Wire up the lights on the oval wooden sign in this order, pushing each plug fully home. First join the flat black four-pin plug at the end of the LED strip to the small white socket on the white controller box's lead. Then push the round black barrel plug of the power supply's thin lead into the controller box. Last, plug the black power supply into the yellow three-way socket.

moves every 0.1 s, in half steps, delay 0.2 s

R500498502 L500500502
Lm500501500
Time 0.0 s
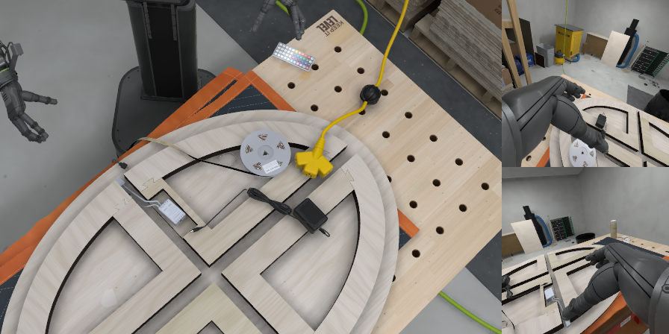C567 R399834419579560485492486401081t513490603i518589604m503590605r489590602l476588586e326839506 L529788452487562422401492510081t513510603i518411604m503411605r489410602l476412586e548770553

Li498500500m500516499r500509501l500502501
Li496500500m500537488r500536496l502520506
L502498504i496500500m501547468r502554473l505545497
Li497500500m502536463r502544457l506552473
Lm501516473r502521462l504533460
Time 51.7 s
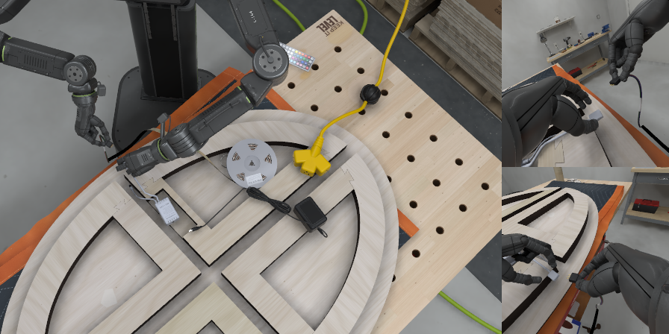C567 R422890431560575472439521424000t513531604i514548605m505538553r491536547l482535543e340849490 L439895418462591519582524552027t513480604i520440605m506440605r492466555l482467550e530844466

L494518504
L496516502
L498512502
hold
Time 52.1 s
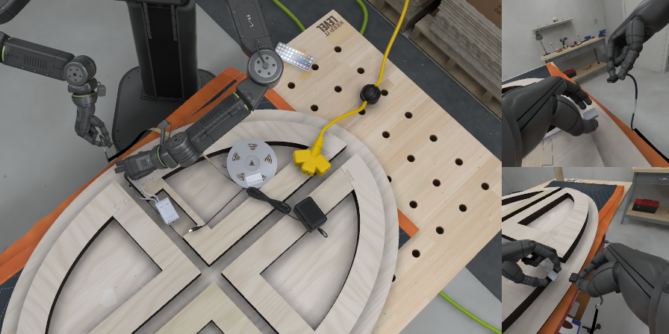C567 R422890431560575472439521424000t513531604i514548605m505538553r491536547l482535543e340849490 L437899418459587528583523551026t513480604i520442605m506441605r492466555l482467550e527849466

hold
L500498504
hold
hold
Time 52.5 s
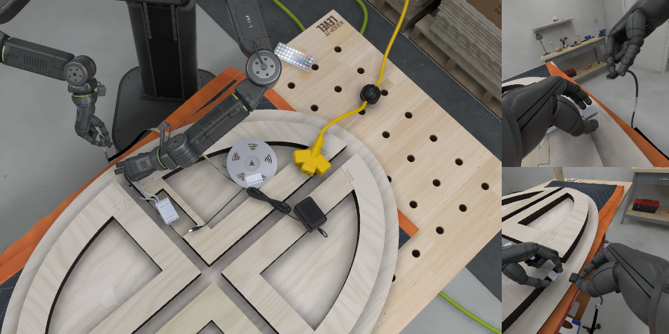C567 R422890431560575472439521424000t513531604i514548605m505538553r491536547l482535543e340849490 L437900418459587528583523551026t513480604i520442605m506441605r492466555l482467550e526850466

L500498502t500496500i500505500m500504500
hold
Lt500496500i500505500m500504500
Lt500496500i500505500m500504500
Li500505500m500504500
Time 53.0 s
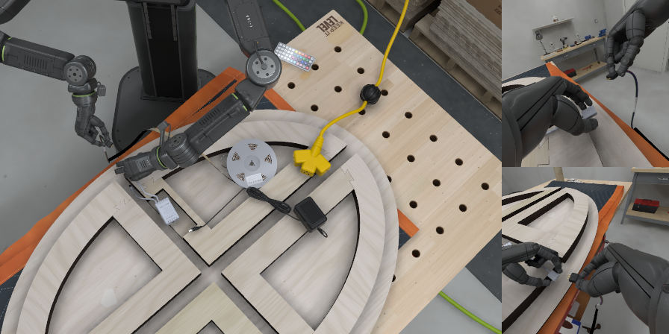C567 R422890431560575472439521424000t513531604i514548605m505538553r491536547l482535543e340849490 L436900418459587528583523551020t513477604i520445605m506444605r492466555l482467550e526849466

Lt500496500i500505500m500504500
Lt500501500i500500499m500505500
Lt500496499i499503499m500501500
Lt501489497i499505498m499503498r500500499l500500499
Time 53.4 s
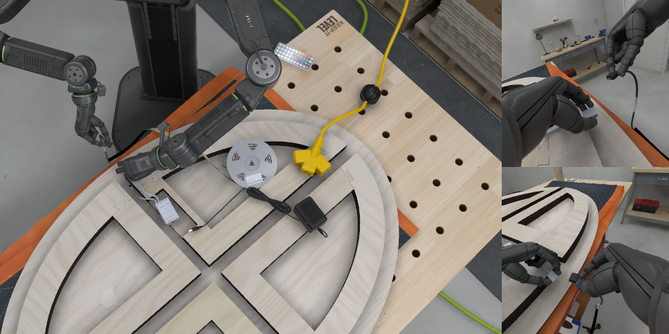C567 R422890431560575472439521424000t513531604i514548605m505538553r491536547l482535543e340849490 L436900418459587528583523551015t513476605i520449606m506448605r492466555l482467550e526849466

Lt502483495i499508498m499504497r500500497l501500498
Lm499506497
Li499508497l501500498
Li498509497r500500498l500500498
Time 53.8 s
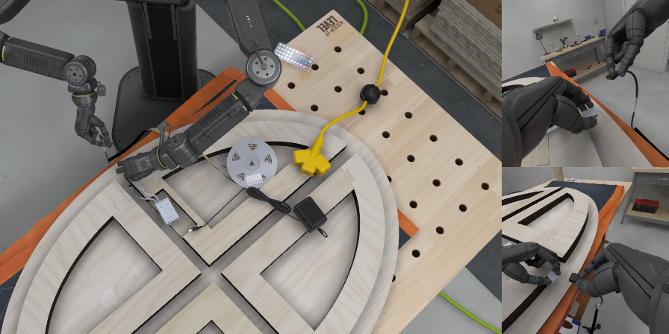C567 R422890431560575472439521424000t513531604i514548605m505538553r491536547l482535543e340849490 L436900418459587528583523551013t513475604i520449605m505449605r492466554l482467549e526849466

Lr500500498
Lr500500498l500500498
hold
R500500502 Lt502481494i498510497m500508497r500500498l500499498
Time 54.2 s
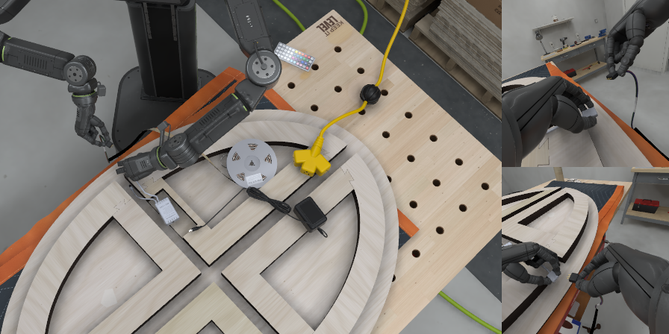C567 R422890431560575472439521424000t513531604i514548605m505538553r491536547l482535543e340849490 L436900418459587528583523551012t513474604i520450605m505449605r492466551l482467546e526849466

R504506496500502506500 L500492502t503471487i497515494m500513494
R508514490497506512500e523494473 L500486500500498498500t504466482i497518492m499515492r500499498
R513518485497508518500e538490460 L500484500504494494500t505465481i497520491m499516491l500499499
R513518483497510520500e540482456 L500488500510488492500t505466482m499517491
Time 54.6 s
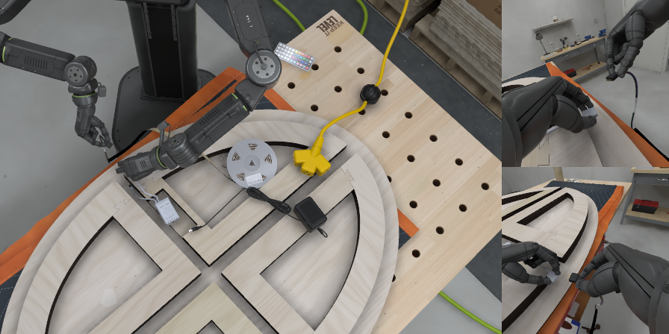C567 R422891431559576472438520424000t513531604i514548605m505538553r491536547l482535543e341849489 L436900418459587528583523552011t512473604i519450606m506449605r492466549l482466544e526849466

R511514484497508516500e536482462 L500494500517482489500r499499499l500499499
R511510488498506510500e531484469 L498494498519478487500
R510506490e523484477 L498494498521476483500
R510504490e519484481 L496492498521476483500
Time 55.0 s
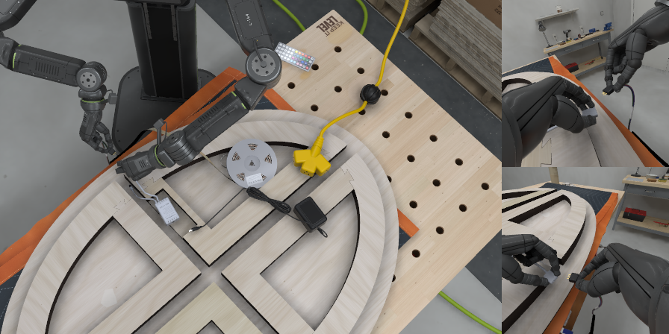C567 R423894428550581468433513427000t513531604i514548605m505538553r491536547l482535543e346847483 L436898418460587530580517557011t512473604i522451605m506449605r492465548l482465543e526845465

R512502491e517486483 L498494496521476483500
R512502493e517488485 L498494496521476483500t508465481i495516492r500499499
R510500494e513490489 L498494496519478485500
L498494498517480487500
